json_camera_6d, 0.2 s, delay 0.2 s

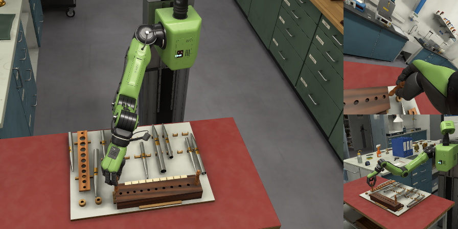R -201 234 1370, -8 76 64, -42 56 -71, 7, tips 15 36 124, 24 59 125, 7 57 125, -10 38 62. Base. Camera 2167, 6 -73 -68
{"arm": {"position": [-0.201, 0.234, 1.370], "rotation": [0.906, 0.322, -0.275, -0.416, 0.562, -0.715], "gripper": 0.007, "thumb": [0.015, 0.036, 0.124], "index": [0.024, 0.059, 0.125], "middle": [0.007, 0.057, 0.125], "ring": [-0.010, 0.038, 0.062]}, "base": [0.000, 0.000, 0.000]}

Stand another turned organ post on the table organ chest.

{"arm": {"position": [-0.187, 0.237, 1.376], "rotation": [0.918, 0.305, -0.255, -0.390, 0.572, -0.722], "gripper": 0.000, "thumb": [0.016, 0.046, 0.121], "index": [0.023, 0.053, 0.124], "middle": [0.006, 0.053, 0.123], "ring": [-0.010, 0.038, 0.062]}, "base": [0.000, 0.000, 0.000]}
